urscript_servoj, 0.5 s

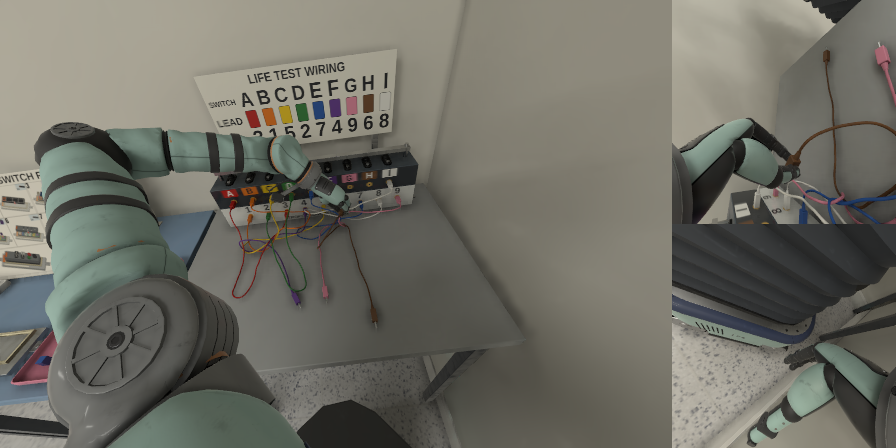R joints -16 13 -16 54 35 -23 -63, 57 -299 383, -21 -43 -88, 50 72 -47, 81, tips 13 -10 103, 18 89 104, 3 90 105. L joints 105 107 -111 112 -54 42 78, 462 365 971, 40 7 -91, -16 99 0, 2, tips 13 -29 104, 13 -50 106, 5 -38 54. Torso joints 217. Base. Head 41 37. Camera 138 58 1345, 51 52 -69, 65 -76 -10
servoj([-0.2782, 0.2308, -0.2793, 0.9344, 0.6145, -0.3943, -1.0992]) # right
rq_move(0) # right
set_thumb([0.013, -0.010, 0.103]) # right
set_index([0.018, 0.089, 0.104]) # right
set_middle([0.003, 0.090, 0.105]) # right
servoj([1.8353, 1.8613, -1.9360, 1.9578, -0.9462, 0.7417, 1.3685]) # left
rq_move(250) # left
set_thumb([0.013, -0.029, 0.104]) # left
set_index([0.013, -0.050, 0.106]) # left
set_middle([0.005, -0.038, 0.054]) # left
set_torso([0.217])
set_base([0.000, 0.000, 0.0000])
set_head([0.7118, 0.6404])

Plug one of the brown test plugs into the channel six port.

servoj([-0.2697, 0.2310, -0.2859, 0.9149, 0.6220, -0.3834, -1.1061]) # right
servoj([1.9124, 1.8148, -2.0419, 1.9124, -1.2098, 0.5253, 1.9648]) # left
rq_move(253) # left
set_thumb([0.014, -0.043, 0.100]) # left
set_index([0.015, -0.037, 0.101]) # left
set_middle([0.005, -0.038, 0.053]) # left
set_torso([0.219])
set_base([0.000, 0.000, 0.0001])
